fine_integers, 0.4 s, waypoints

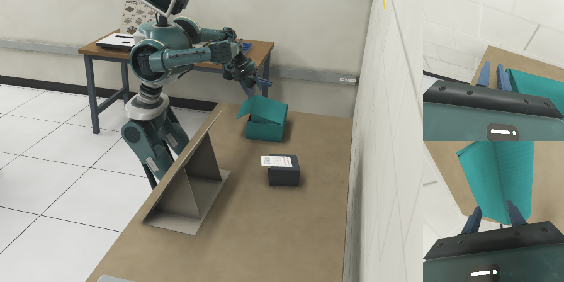R 442 46 988, 47 1 -88, -88 -1 -47, 55. L 491 227 955, 97 6 -22, 6 -100 2, 16. Base. Camera 749 -1937 1757, -22 86 -46, 97 25 1
44201,4569,98768,-19590,19317,-4856,5457,49098,22717,95511,-24312,-1010,-19553,1580,0,0,0

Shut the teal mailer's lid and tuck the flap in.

38350,2684,93929,-19045,18785,-5614,2978,49085,22698,95539,-24307,-1009,-19556,1580,27,19,4
